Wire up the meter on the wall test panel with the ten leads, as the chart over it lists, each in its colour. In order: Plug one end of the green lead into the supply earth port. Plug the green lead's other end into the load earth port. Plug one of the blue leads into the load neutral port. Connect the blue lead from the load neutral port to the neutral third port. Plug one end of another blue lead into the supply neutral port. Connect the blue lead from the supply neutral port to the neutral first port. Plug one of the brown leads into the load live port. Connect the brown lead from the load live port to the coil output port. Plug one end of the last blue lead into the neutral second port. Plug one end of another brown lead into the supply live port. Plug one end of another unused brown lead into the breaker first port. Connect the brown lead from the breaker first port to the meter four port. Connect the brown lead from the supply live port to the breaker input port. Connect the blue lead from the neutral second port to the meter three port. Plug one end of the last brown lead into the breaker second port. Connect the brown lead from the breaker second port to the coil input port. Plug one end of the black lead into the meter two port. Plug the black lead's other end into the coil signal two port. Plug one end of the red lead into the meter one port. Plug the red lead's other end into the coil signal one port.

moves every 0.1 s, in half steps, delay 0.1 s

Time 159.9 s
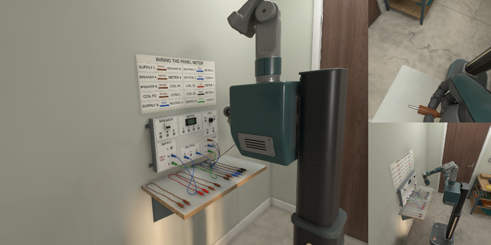C509 R579583533496587549560541431001t518535606i519556608m507546562r489544556l478542551e635510500

R472476525504446498500
R469476525505446496500
R467478528508446496500
R466482530508446496500e493488503
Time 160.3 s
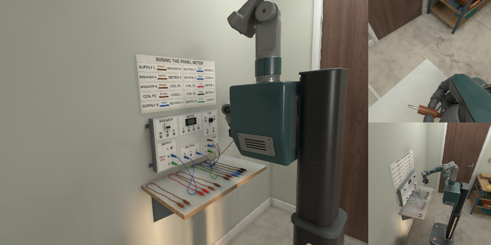C509 R572578539479586546583541462001t518535606i519556608m507546562r489544556l478542551e634508500

R467486531508446496500
R466486533509446497500
R468488534511448498500t501513494i502488493
R468490534511448498500t501512495i502489494
